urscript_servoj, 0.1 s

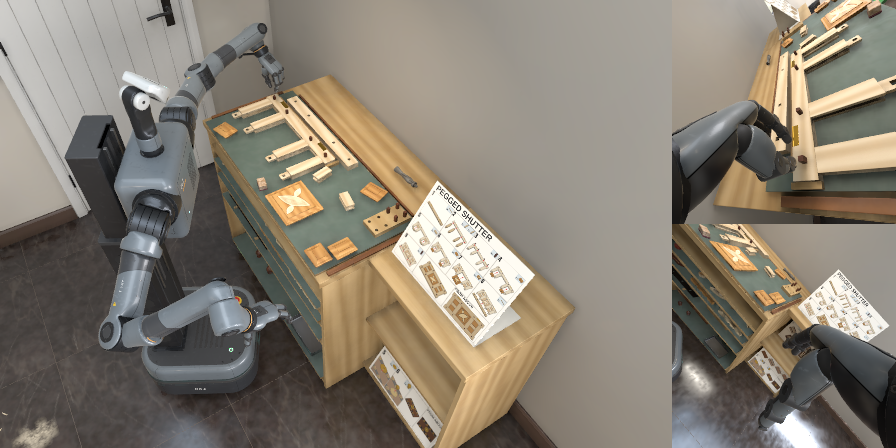R joints -21 56 46 125 97 -94 -34, 378 -449 1003, 0 -1 -100, 70 72 0, 96, tips 17 -13 122, 29 106 123, 6 107 125, -18 107 121. L joints 1 82 17 42 110 -93 -85, 344 744 931, 2 -1 -100, -79 61 -2, 9, tips 17 -28 123, 25 -64 125, 6 -44 75, -13 -40 66. Torso joints 627. Base. Camera 551 -1187 2294, 2 65 -76, 100 -3 0
servoj([-0.3657, 0.9736, 0.8097, 2.1780, 1.6926, -1.6485, -0.5884]) # right
rq_move(0) # right
set_thumb([0.017, -0.013, 0.122]) # right
set_index([0.029, 0.106, 0.123]) # right
set_middle([0.006, 0.107, 0.125]) # right
set_ring([-0.018, 0.107, 0.121]) # right
servoj([0.0088, 1.4354, 0.2939, 0.7296, 1.9273, -1.6154, -1.4848]) # left
rq_move(230) # left
set_thumb([0.017, -0.028, 0.123]) # left
set_index([0.025, -0.064, 0.125]) # left
set_middle([0.006, -0.044, 0.075]) # left
set_ring([-0.013, -0.040, 0.066]) # left
set_torso([0.627])
set_base([0.000, 0.000, 0.0000])

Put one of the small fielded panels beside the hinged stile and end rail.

servoj([-0.3724, 0.9663, 0.8217, 2.1865, 1.6958, -1.6523, -0.5891]) # right
set_index([0.029, 0.106, 0.124]) # right
servoj([-0.0127, 1.4376, 0.3080, 0.7374, 1.9368, -1.6142, -1.4858]) # left
rq_move(229) # left
set_ring([-0.013, -0.041, 0.066]) # left
set_base([-0.037, 0.000, -0.0054])
